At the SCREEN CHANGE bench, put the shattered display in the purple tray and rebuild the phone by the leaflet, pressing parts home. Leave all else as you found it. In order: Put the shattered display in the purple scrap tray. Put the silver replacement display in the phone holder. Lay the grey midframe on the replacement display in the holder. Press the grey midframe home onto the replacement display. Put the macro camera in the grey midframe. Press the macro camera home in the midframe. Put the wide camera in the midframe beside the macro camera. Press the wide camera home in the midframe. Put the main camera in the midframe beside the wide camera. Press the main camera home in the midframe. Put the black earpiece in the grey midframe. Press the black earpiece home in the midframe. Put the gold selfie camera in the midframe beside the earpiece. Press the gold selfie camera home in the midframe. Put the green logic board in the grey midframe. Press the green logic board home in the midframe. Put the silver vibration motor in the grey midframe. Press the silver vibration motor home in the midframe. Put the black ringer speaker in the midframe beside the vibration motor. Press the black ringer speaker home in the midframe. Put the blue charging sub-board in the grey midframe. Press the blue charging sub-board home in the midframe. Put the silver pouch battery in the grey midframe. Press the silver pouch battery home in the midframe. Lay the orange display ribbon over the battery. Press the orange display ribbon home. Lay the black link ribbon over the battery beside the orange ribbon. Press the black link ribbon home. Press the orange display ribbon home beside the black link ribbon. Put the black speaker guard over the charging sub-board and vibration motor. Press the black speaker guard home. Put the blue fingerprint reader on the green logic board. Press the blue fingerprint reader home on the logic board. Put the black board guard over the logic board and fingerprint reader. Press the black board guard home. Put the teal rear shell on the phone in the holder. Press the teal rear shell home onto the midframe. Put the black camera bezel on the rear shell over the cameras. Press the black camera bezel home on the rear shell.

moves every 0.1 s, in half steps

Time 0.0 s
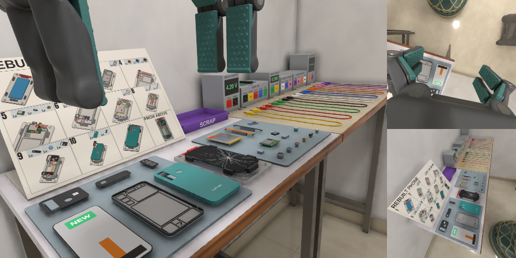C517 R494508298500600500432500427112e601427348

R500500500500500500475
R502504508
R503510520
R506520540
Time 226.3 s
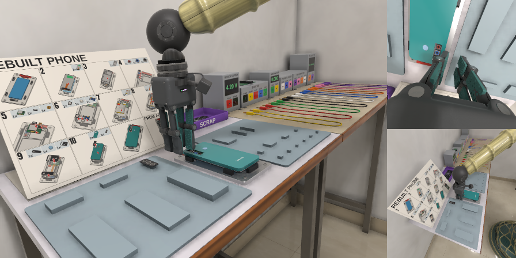C517 R485553396501600499430500429024e601455389

R408504500e419530485
R422508499e430530487
R448516500e452526492
R472520501e472518497
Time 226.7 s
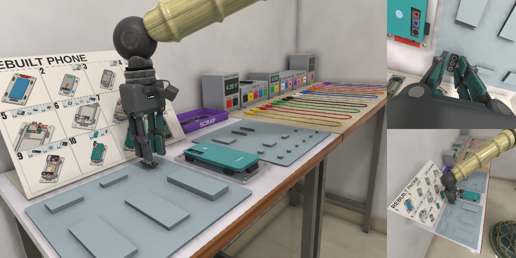C517 R471556396501600500430500429024e586461386

R488516502e486510499
R496512500e496504502
R500508500e498502502
R500504500e500502500
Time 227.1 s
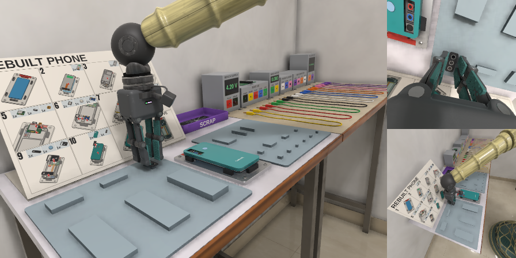C517 R470558396500600500430500429024e584463386

Re500502500
hold
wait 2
R502506500
R502510498
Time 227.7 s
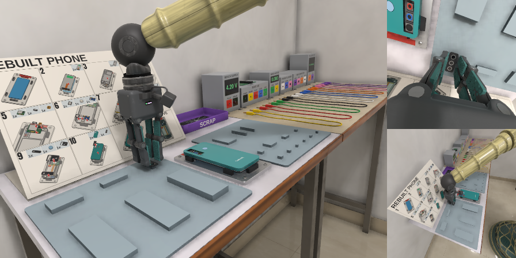C517 R470559396500600500430500429024e584463386

R500508498
R500506500
R500504500
R500502500
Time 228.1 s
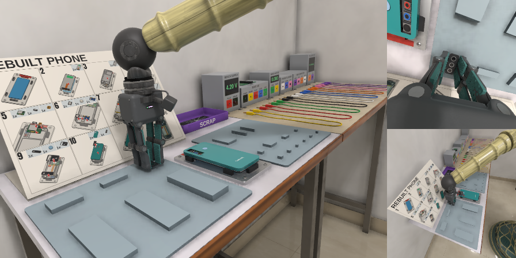C517 R470560396500600500430500429024e583463386

hold
R500500498502500500491
hold
hold
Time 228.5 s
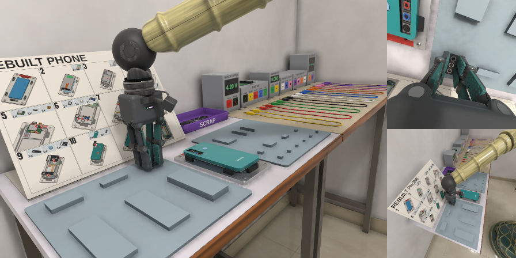C517 R470561396500600501430500429019e583463386

hold
hold
R500500500500500500495
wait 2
R500488500
R504476500
R526466503
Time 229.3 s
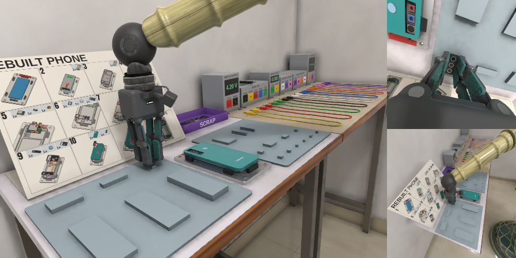C517 R471557396500600501430500429019e584462386

R550466508e551476514
R573476515
R585492516
R578500513
